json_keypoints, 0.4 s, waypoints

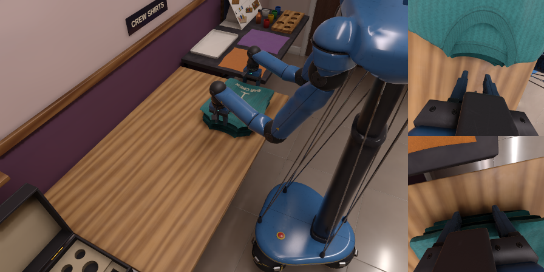R 502 -364 54, 0 0 -100, -100 3 0, 70. L 510 39 109, 0 -18 -98, -100 1 0, 36. Base. Camera 36 1091 1144, 34 -62 -70, -89 -45 -3
{"right": {"points": [501.4, -363.8, 173.7, 546.8, -365.7, 53.8, 456.8, -362.6, 53.5]}, "left": {"points": [509.9, 60.2, 226.7, 482.3, 39.5, 108.4, 537.9, 38.8, 108.6]}, "base": [0.0, 0.0, 0.000]}

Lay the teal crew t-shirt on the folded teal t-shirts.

{"right": {"points": [501.8, -379.7, 182.2, 547.0, -381.3, 62.3, 457.0, -378.3, 62.1]}, "left": {"points": [509.1, 46.0, 226.6, 472.9, 28.4, 107.7, 546.5, 28.2, 108.2]}, "base": [-0.1, -0.2, 0.000]}
